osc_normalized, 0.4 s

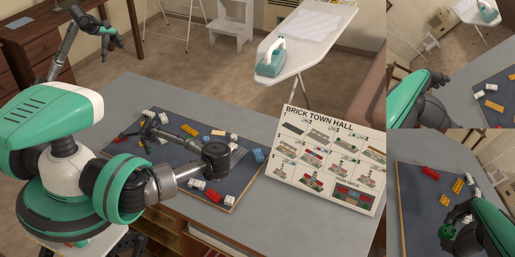R 449 43 76, 0 1 -100, 74 67 1, 24, tips 15 27 124, 24 66 126, 5 66 125, -10 41 56, -22 42 51. L 557 215 446, 0 0 -100, -100 0 0, 96, tips 15 12 123, 21 -106 124, 4 -106 125, -13 -107 122, -28 -104 102. Base. Camera -446 -755 1148, 65 41 -64, 47 -88 -8

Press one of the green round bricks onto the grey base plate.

[0.065, -0.580, 0.044, -0.004, 0.001, -0.316, 0.81, 0.000, 0.000, 0.000, 0.000, 0.000, 0.000, 0.000, 0.000, 0.000, 0.002, 0.011, -0.004, 0.000, 0.000, 0.000, 0.000, 0.000, 0.000, 0.000, 0.000, 0.000, -1.00, 0.000, 0.000, 0.000, 0.000, 0.000, 0.000, 0.000, 0.000, 0.000, 0.000, 0.000, 0.000, 0.000, 0.000, 0.000, 0.000, 0.000, 0.000]
